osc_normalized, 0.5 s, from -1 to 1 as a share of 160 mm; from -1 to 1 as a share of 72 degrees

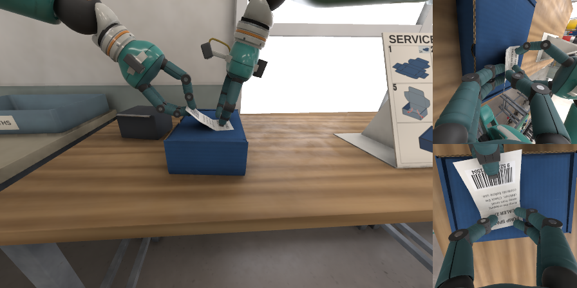R 560 -24 93, 10 28 -95, 99 -8 8, 27, tips 0 -21 144, 12 24 147, -12 22 145. L 552 55 118, 5 -71 -71, 5 -71 71, 0, tips 0 8 145, 12 -6 147, -12 -7 146. Base. Head -1 26. Camera 192 -1 201, 90 -1 -44, -2 -100 0

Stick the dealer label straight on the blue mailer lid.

[0.016, 0.000, 0.044, -0.002, 0.000, 0.003, 0.49, 0.000, 0.000, 0.000, 0.000, 0.000, 0.000, 0.000, 0.000, 0.000, 0.000, 0.000, 0.000, 0.000, 0.000, 0.000, 1.00, 0.000, -0.063, -0.034, 0.000, 0.051, -0.023, 0.000, 0.048, -0.021, 0.000, 0.000, 0.000, 0.000, 0.000]
